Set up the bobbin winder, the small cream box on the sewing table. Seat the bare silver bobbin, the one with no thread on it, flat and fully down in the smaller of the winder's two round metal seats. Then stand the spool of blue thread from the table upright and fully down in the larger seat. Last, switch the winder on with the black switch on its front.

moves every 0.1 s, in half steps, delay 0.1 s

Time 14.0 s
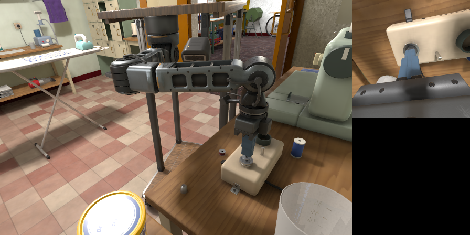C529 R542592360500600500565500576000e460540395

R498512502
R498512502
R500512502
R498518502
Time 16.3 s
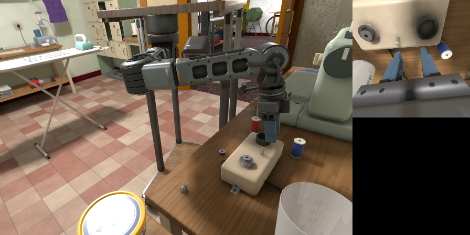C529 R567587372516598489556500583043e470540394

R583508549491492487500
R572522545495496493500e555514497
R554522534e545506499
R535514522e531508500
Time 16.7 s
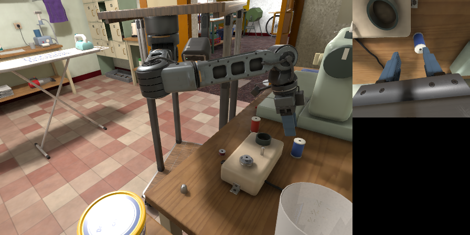C529 R585590383526595484551500586048e481544393

R515506511e514510497
Re500504500
hold
hold
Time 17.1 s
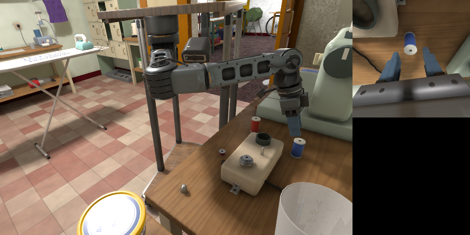C529 R590592385527595484551500586048e485545393

R504510499
R509526494
R513540493
R513546493
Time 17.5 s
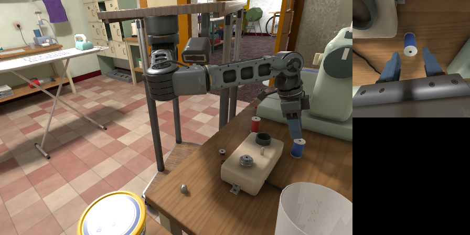C529 R591595384527595484551500586048e486547393

R511542494e513524502
R507532496e506512501
R506516501e506508501
hold
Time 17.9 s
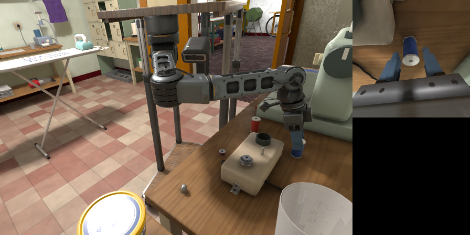C529 R594605383527595484551500586048e489551393

hold
hold
R498496502500500500478
hold
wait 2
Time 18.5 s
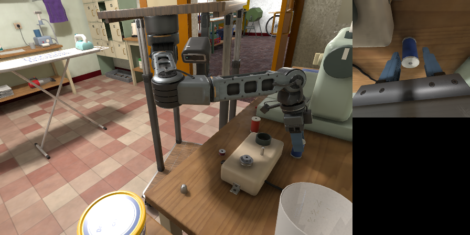C529 R594606382527595484551500586048e489552393

hold
hold
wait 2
R498494502500500500492
R498482502
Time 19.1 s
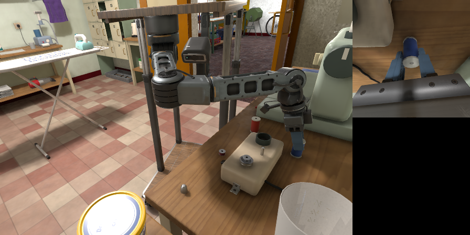C529 R594606382527595484551500586032e489552393

R498466500
R498444500500504500500
R500424502500508500500
R500410502500512500500e504444501
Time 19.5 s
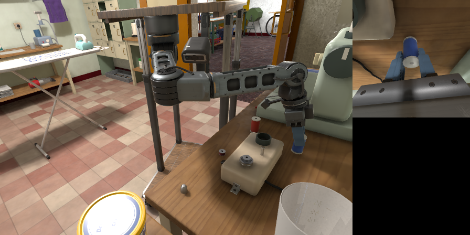C529 R594599382527595484552500586032e489549393

R494406501500512500500e500442502
R472416504500512500500e480452502
R448434504500510500500e455466501
R426464507e429486500
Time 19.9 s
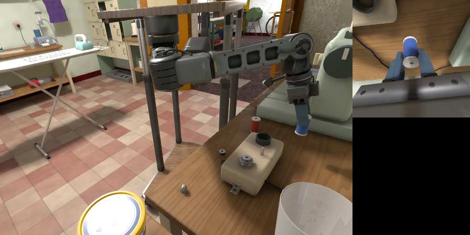C529 R591581382525595482559500581032e488537393

R412490507e417498502
R412506507
R422512507
R442512507
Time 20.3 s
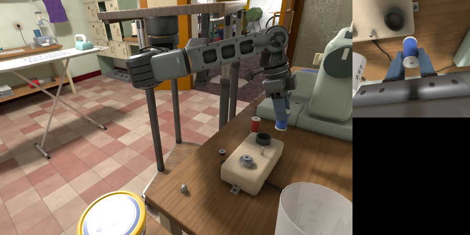C529 R574577383525595481561500579032e471536394

R462508505
R482504504
hold
hold
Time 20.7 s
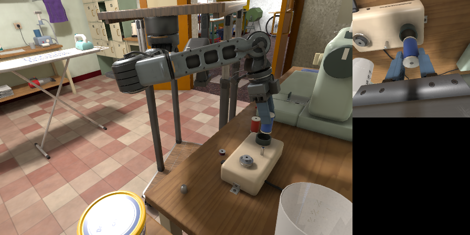C529 R565580384525595481561500580032e462539395

R498496502
R498498502
R496508503
R495518503e490510500
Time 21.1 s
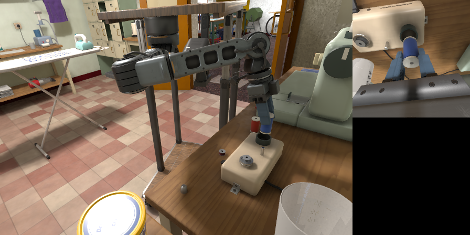C529 R564580384525595481561500580032e462539395

R496522503e490510500
R498522502
R498524502
R498520502
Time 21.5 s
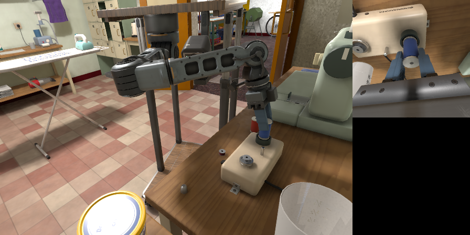C529 R564586384524595482561500580032e461542395

R498520502
R498518502
R501510504
hold
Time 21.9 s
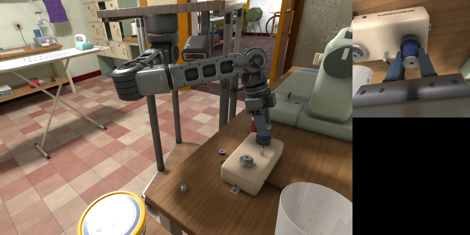C529 R564590384525595481561500579032e461545395

hold
R500498502500500500511
R500494502
hold
R500492502
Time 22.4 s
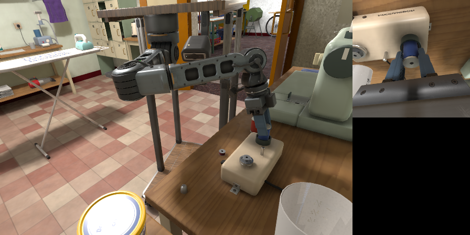C529 R564590384524595481561500579032e461545395

R498480502
R496466503500500500493
R485452499e489468504
R468448494
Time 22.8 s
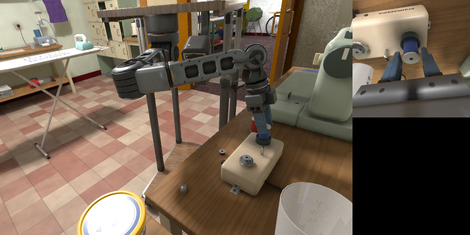C529 R564587384525595481561500579043e461543395

R440468487
R417494482502500502500
R409522482510504510491
R411536485516506521500e456502515
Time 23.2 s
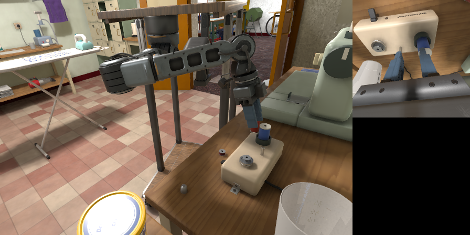C529 R551581381524595482561500579036e450540398

R412546487520506527500e472498512
R416552488522506526500e477508509
R433564491516506521500e485524505
R456570496511504514500e488528502
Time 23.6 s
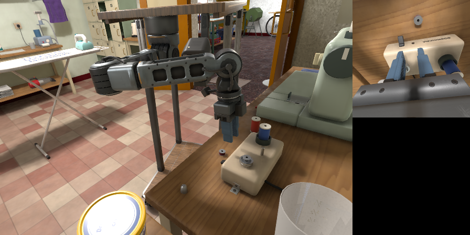C529 R532591377507600495564500577029e442542400

R478572500
R492560502
R498544502
R500532502
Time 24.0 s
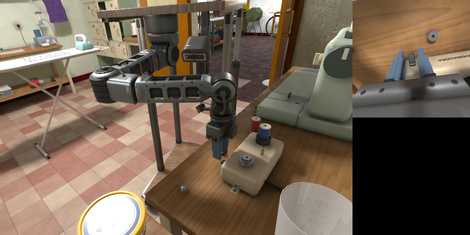C529 R526607376500600500566500575029e440549401

R500516502
hold
hold
R502496498500500500480
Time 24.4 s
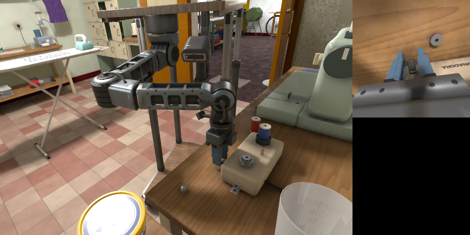C529 R526612376500600500566500575029e440552401

R501496494
hold
R500494502
R501488504
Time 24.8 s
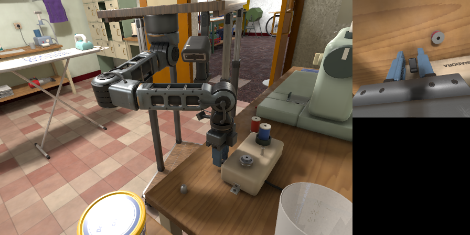C529 R526611375500600500566500575028e441552401

R499482504
R499478504
R499472504
R500466502
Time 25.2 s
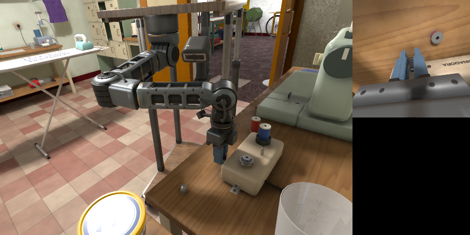C529 R526610375500600500566500575016e441552401

R502466500500500498513e497478496
R504474499
hold
hold
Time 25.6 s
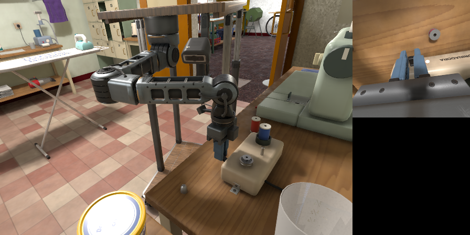C529 R527606375499600500566500575016e441548401

hold
R498496502
R498494502498500500523
R495480505
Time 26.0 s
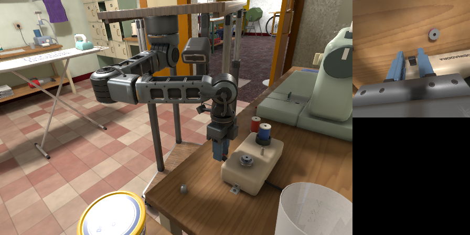C529 R526605375500600500566500575033e441548401

R492462510500500500533
R485440515
R481428518
R483434518e482460510
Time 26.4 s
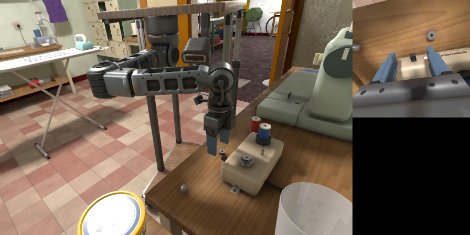C529 R524596377500600500566500575069e439545402

R488452513
R493474507
hold
hold
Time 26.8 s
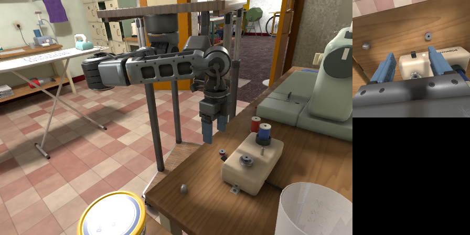C529 R522588379500600500566500575070e436538403

hold
hold
hold
hold
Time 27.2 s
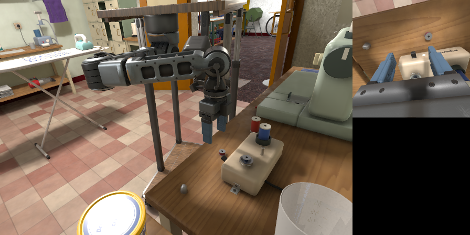C529 R522588379500600500566500575070e436538403

hold
hold
hold
hold
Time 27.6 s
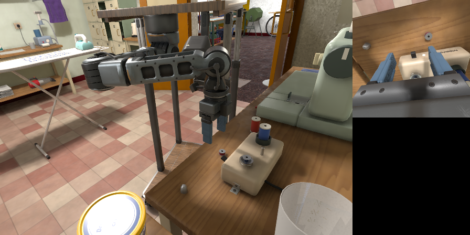C529 R522588379500600500566500575070e436538403

hold
hold
hold
hold
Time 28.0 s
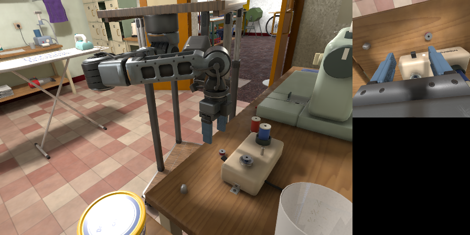C529 R522588379500600500566500575070e436538403

hold
hold
hold
hold
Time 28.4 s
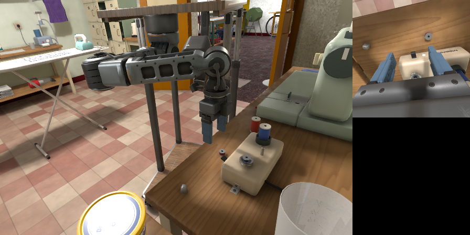C529 R522588379500600500566500575070e436538403

hold
hold
hold
hold
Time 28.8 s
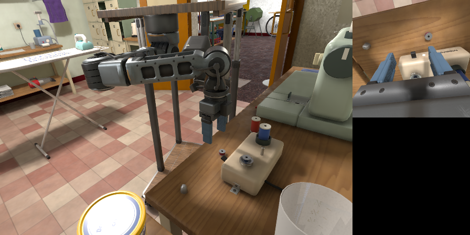C529 R522588379500600500566500575070e436538403

hold
hold
hold
hold
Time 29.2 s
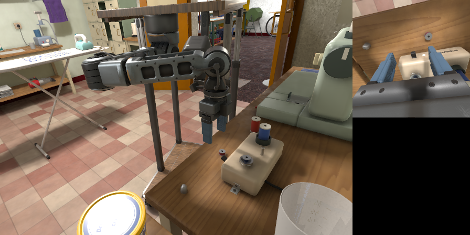C529 R522588379500600500566500575070e436538403

hold
hold
hold
hold
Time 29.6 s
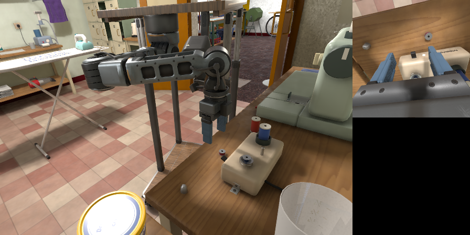C529 R522588379500600500566500575070e436538403

hold
hold
hold
hold
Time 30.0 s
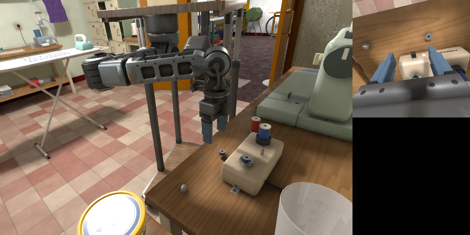C529 R522588379500600500566500575070e436538403

done
